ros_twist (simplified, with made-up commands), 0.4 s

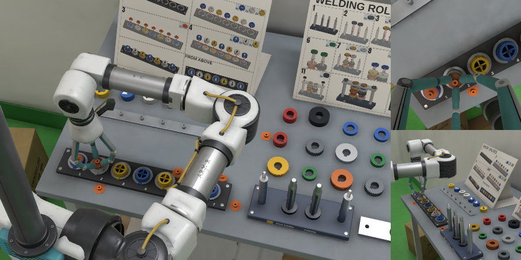R 346 117 44, 0 0 -100, -77 -64 0, 16, tips 0 -15 198, 13 7 198, -12 7 197. Base. Camera -313 -524 1468, 49 26 -83, 41 -91 -4

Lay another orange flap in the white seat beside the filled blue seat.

twist: {linear: {x: 0.001, y: 0.001, z: -0.011}, angular: {x: 0.00, y: 0.00, z: 0.00}}
gripper: {position: 0.002}
thumb: {thumb_x: 0.000, thumb_y: 0.000, thumb_z: 0.000}
index: {index_x: 0.000, index_y: 0.000, index_z: 0.000}
middle: {middle_x: 0.000, middle_y: 0.000, middle_z: 0.000}
cmd_vel: {linear: {x: 0.000, y: 0.000}, angular: {z: 0.000}}
